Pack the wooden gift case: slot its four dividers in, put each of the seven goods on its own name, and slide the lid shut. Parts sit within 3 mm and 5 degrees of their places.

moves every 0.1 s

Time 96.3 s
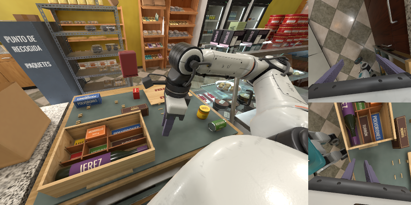C537 R511582313489599500503500600035e590530330 L388596182500600500482500598128e422553119 E460538

R552503520500524497540
R552503520500524497540
R552503519500523497540
R552502519499523497522
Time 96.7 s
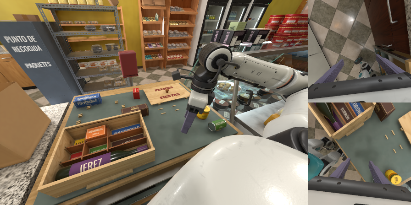C537 R533583322493600503538500592075e610537313 L388596182500600500482500598128e422553119 E460538

R552502519499524498500e527515458
R552503520499524498500e523515460
R551503519499524497500e519505463
R551502519499524497500e516492464
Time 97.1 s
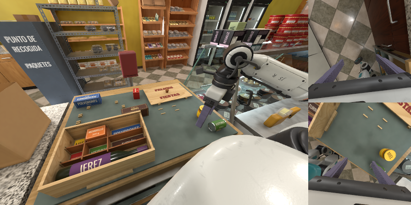C537 R559585331497600502572501570096e621543295 L388597182500600500482500598128e422553119 E460538

R552502519499523497500e514484465
R552502519499523498500e510478468 Le500500500
R549502519499522498500e506475475
R539501515500518498500e503482483
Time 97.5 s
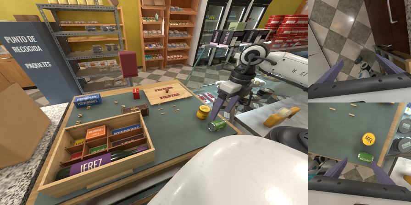C537 R580586339499600500591501542096e625534281 L388597182500600500482500598128e422553119 E460538

R527501511500513499500
R514500506500507499500
R505500502
hold
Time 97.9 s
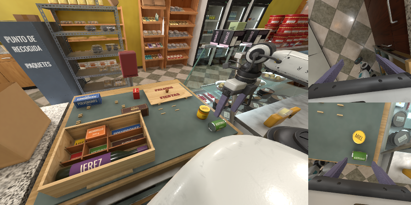C537 R586586341500600500594500533096e626532279 L388596182500600500482500598128e422553119 E460538

hold
hold
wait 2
R499513500
R498527501
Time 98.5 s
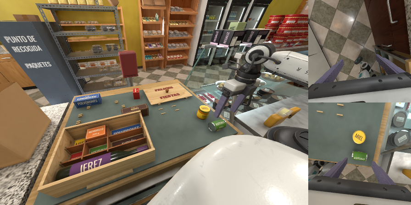C537 R586586341500600500594500534096e626532278 L388597182500600500482500598128e422553119 E460538

R499533500
R500533500e501502497
R501526500e501505498
R500518501
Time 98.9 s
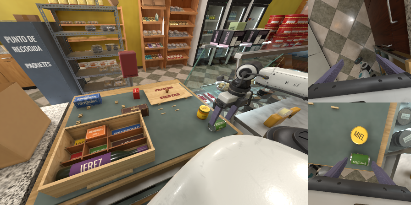C537 R586601341500600500594500534096e626533278 L388597182500600500482500598128e422553119 E460538

R500509500
hold
R500500500
R500500500500499500479
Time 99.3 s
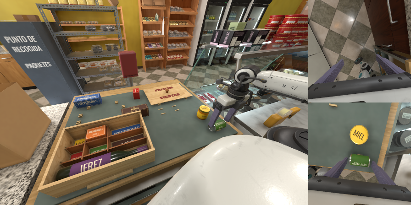C537 R586604341500600500594500534096e626533278 L388597182500600500482500598128e422553119 E460538

hold
hold
hold
hold
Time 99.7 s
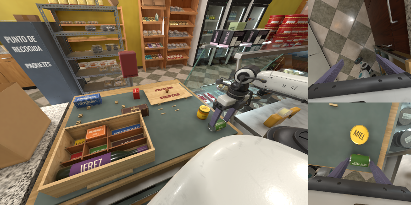C537 R586604341500600500594500534082e626533278 L388597182500600500482500598128e422553119 E460538

hold
hold
R500500500500500500494
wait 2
R500486500
R499470500
R495457499
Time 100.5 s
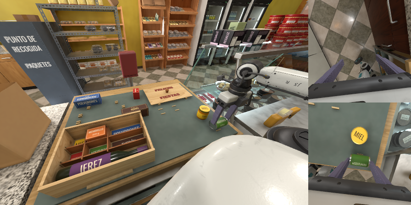C537 R585598341500600500594500534080e626532278 L388597182500600500482500598128e422553119 E460538

R490451498
R478454495e496485513
R464464491
R454478489
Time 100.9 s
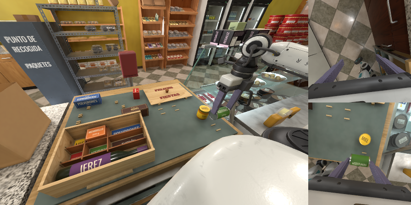C537 R576579339501600500594499534080e624528284 L388597182500600500482500598128e422553119 E460538

R448490489
R446497488
R446500487
R446500488
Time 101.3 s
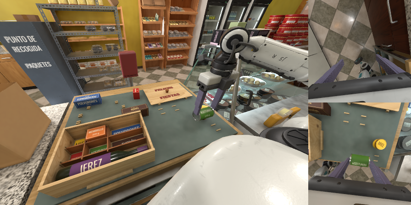C537 R556576334501600500594499534080e617530302 L388597182500600500482500598128e422553119 E460538

R447500488
R446500488
R446500487500501501500
R446500488e446512543
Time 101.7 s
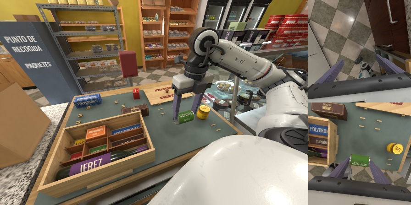C537 R530576328501600500594499534080e598539325 L388597182500600500482500598128e422553119 E460538

R446500488e446501535
R445499487e447491527 Le500500500
R445499487e449484521 Le500499500
R446500488e451478515
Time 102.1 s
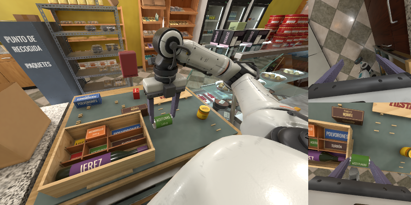C537 R506576322501600500594499534080e573536338 L388597182500600500482500598128e422552119 E460538

R447500488e454476510
R446500488e453473505
R446500488e450481502
R446499488e448489499
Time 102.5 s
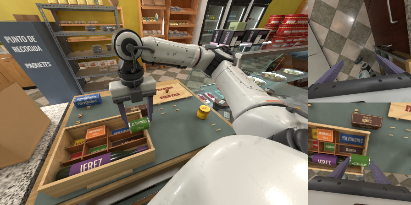C537 R483576317501600501594499534080e551526341 L388597182500600500482500598128e422552119 E460538

R445500487
R445500487
R446500488
R446500488
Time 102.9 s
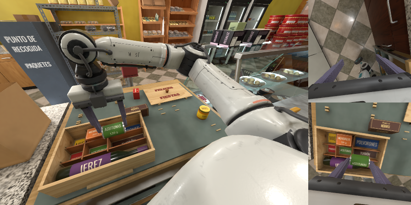C537 R459576312501600501594499534080e527523337 L388597182500600500482500598128e422552119 E460538

R448500489
R458500491
R470500493
R485500497
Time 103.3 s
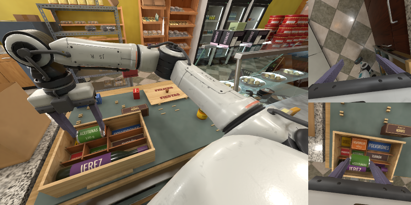C537 R441576307501600501594499534080e511522329 L388597182500600500482500598128e422552119 E460538

R495500500
hold
hold
hold
hold
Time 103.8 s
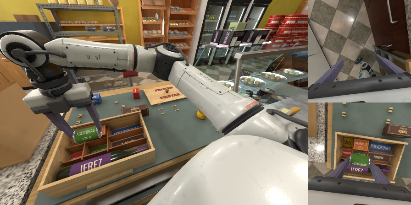C537 R439577307500600501594500534080e510523329 L388597182500600500482500598128e422552119 E460538

hold
R500510499
R500522499500499500500
R500530499
